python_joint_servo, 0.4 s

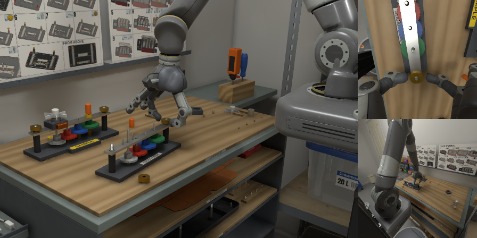R joints 6 27 25 122 -33 37 32, 502 122 971, 5 0 -100, 99 -11 5, 39, tips 0 -33 158, 30 122 159, 0 30 160, -30 122 159. Torso joints 835. Base. Camera -183 1071 1375, 53 -79 -32, -82 -57 4
arm.servo_j([0.104, 0.470, 0.436, 2.134, -0.568, 0.654, 0.566])
arm.gripper.move(0.039)
arm.move_thumb(0.000, -0.033, 0.158)
arm.move_index(0.030, 0.122, 0.159)
arm.move_middle(0.000, 0.030, 0.160)
arm.move_ring(-0.030, 0.122, 0.159)
torso.move(0.835)
base.move(0.000, 0.000, 0.000)

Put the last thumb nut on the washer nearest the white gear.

arm.servo_j([0.122, 0.435, 0.470, 2.131, -0.553, 0.700, 0.499])
arm.gripper.move(0.038)
arm.move_thumb(0.000, -0.032, 0.158)
arm.move_index(0.030, 0.125, 0.157)
arm.move_ring(-0.030, 0.125, 0.157)
